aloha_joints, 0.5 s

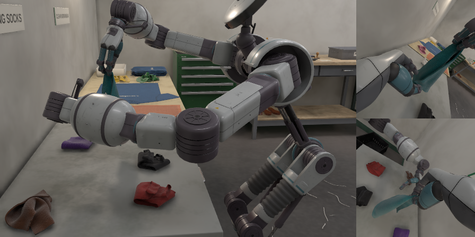R joints 131 38 -77 108 93 -69 -1, 693 14 1181, 19 -7 -98, 34 94 0, 0, tips 22 52 152, 30 70 154, 6 68 153. L joints 102 44 -70 80 137 -72 -1, 736 97 1016, -69 -53 -49, -64 76 8, 37, tips 22 -30 154, 30 -88 155, 6 -87 154. Torso joints 392. Base. Camera 586 1332 1394, -12 -95 -30, -99 12 1
[1.784, 0.771, -1.219, 1.393, 2.387, -1.263, -0.015, 0.31, 0.022, -0.030, 0.154, 0.030, -0.088, 0.155, 0.006, -0.087, 0.154, 2.290, 0.664, -1.345, 1.879, 1.618, -1.204, -0.015, 0.00, 0.022, 0.052, 0.152, 0.030, 0.070, 0.154, 0.006, 0.068, 0.153, 0.392, 0.000, 0.000, 0.000]

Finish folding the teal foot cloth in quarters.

[1.757, 0.782, -1.219, 1.465, 2.369, -1.208, 0.010, 0.31, 0.022, -0.030, 0.154, 0.030, -0.086, 0.155, 0.006, -0.086, 0.154, 2.290, 0.664, -1.345, 1.879, 1.618, -1.204, -0.015, 0.00, 0.023, 0.061, 0.149, 0.029, 0.061, 0.151, 0.006, 0.068, 0.152, 0.392, 0.000, 0.000, 0.000]
